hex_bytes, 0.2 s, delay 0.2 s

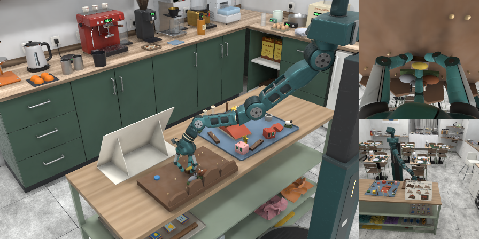R -5 1051 1386, 4 99 -11, 98 -2 21, 33, tips 0 -25 152, 20 12 152, -23 13 152. Base. Camera 1111, -2 49 87, 100 4 0

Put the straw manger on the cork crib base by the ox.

8017FF833800800800DF7800800800800800800800800800800800800
